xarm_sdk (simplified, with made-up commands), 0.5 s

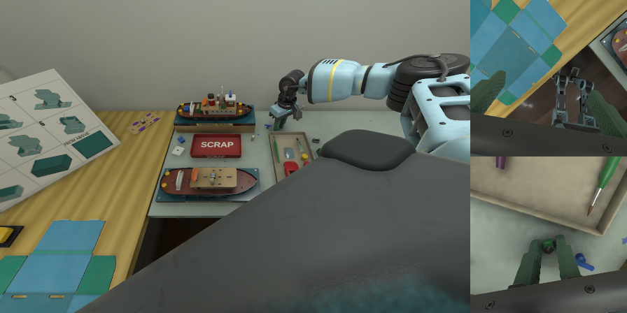R 506 -488 13, 0 0 -100, 3 100 0, 21. L 399 297 402, 0 0 -100, 0 -100 0, 110. Base. Head -32 54. Camera 169 -39 516, 49 -31 -81, -54 -84 0
right.set_servo_cartesian([505.8, -488.1, 13.0, -180.0, -0.2, 178.5])
right.set_gripper_position(162)
left.set_servo_cartesian([398.9, 297.1, 402.2, 179.9, -0.1, -0.1])
left.set_gripper_position(850)
base.move(0.0, 0.0, 0.0)
head.move(-32.4, 54.4)

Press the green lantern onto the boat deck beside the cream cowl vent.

right.set_servo_cartesian([505.7, -488.1, 13.7, -180.0, -0.1, 178.5])
right.set_gripper_position(65)
base.move(-0.1, -0.1, 0.0)
